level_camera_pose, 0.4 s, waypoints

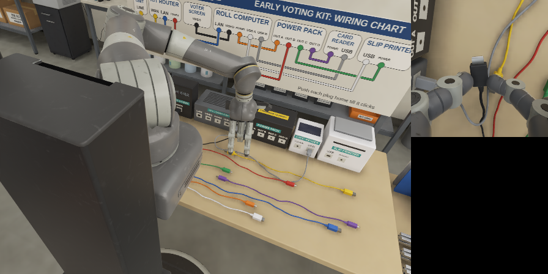R 187 685 803, 10 99 2, -20 4 -98, 16, tips 0 -20 175, 30 95 176, 0 19 177, -30 94 176. Base. Camera 775, 4 66 75, 100 -6 0
R547671451510599502480504402016t500500500i500500500m500500500r500500500 B500500500

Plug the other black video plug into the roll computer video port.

R532671457522597510522505403001t500511496m500483494
